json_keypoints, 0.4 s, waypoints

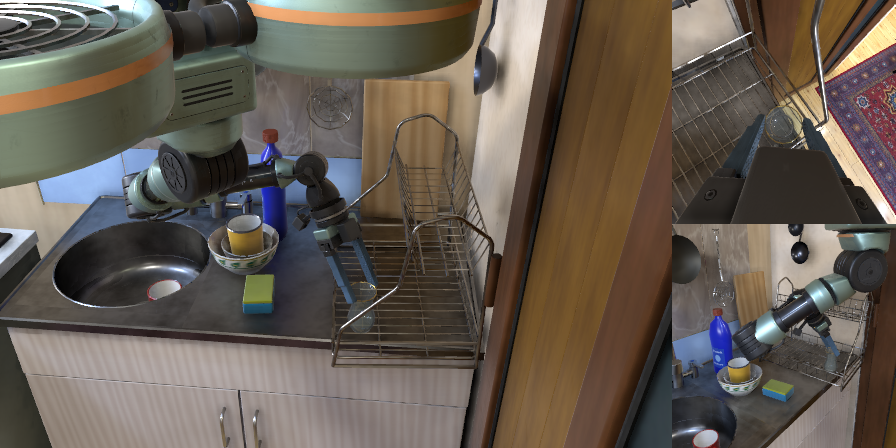R 328 -39 117, 9 -49 -87, -98 -18 0, 55. Camera -281 -706 809, 54 66 -52, 77 -63 0
{"arm": {"points": [317.9, 20.3, 221.3, 365.4, -32.2, 117.4, 291.4, -45.4, 117.5]}}

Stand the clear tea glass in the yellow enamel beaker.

{"arm": {"points": [318.0, 56.9, 283.2, 373.4, 15.5, 179.1, 309.4, -11.7, 179.2]}}
